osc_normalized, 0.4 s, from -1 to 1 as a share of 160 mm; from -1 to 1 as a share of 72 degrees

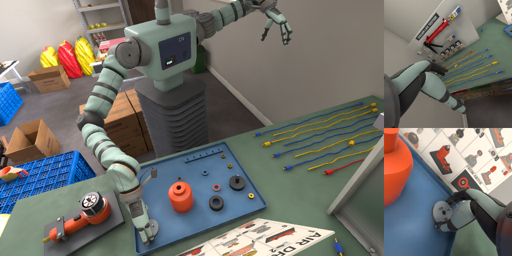R 532 -520 16, 0 0 -100, 91 -41 0, 49, tips 13 10 105, 20 71 105, 5 71 105. L 455 234 362, 0 0 -100, -100 0 0, 81, tips 13 10 103, 18 -89 104, 3 -90 105. Base. Camera 846 -544 609, -61 47 -64, 67 73 -10

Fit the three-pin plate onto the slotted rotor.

[-0.005, -0.006, 0.421, 0.001, -0.005, -0.045, 0.15, 0.000, 0.000, 0.000, 0.000, 0.000, 0.000, 0.000, 0.000, 0.000, 0.001, -0.002, 0.000, 0.000, 0.000, 0.000, -1.00, 0.000, 0.000, 0.000, 0.000, 0.000, 0.000, 0.000, 0.000, 0.000, 0.000, 0.000, 0.000]
